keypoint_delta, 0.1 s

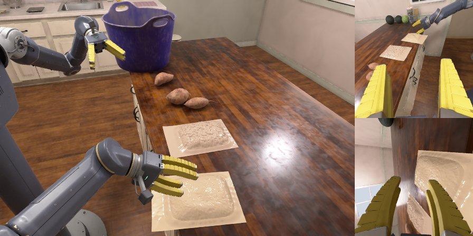R 35 547 402, 88 47 7, -47 88 -4, 63. L -285 404 900, 54 39 -74, -82 4 -58, 110. Camera 1578, 1 62 79, 100 -1 0

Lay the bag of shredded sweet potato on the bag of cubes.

R451514491495512497500496498 L500500500500500499500500500
